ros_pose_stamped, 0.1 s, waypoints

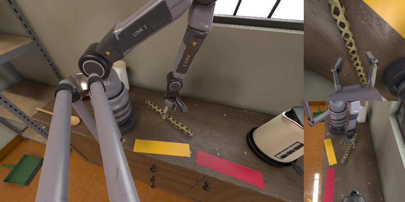R 244 -106 61, 0 0 -100, -94 -34 0, 62. Camera 12 -427 566, 27 62 -73, 92 -40 0
pose: {position: {x: 0.2444, y: -0.1063, z: 0.0611}, orientation: {x: 0.818, y: -0.575, z: -0.001, w: 0.002}}
gripper: {position: 0.0617}

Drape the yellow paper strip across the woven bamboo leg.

pose: {position: {x: 0.2376, y: -0.1469, z: 0.0811}, orientation: {x: 0.785, y: -0.619, z: -0.002, w: 0.002}}
gripper: {position: 0.0512}
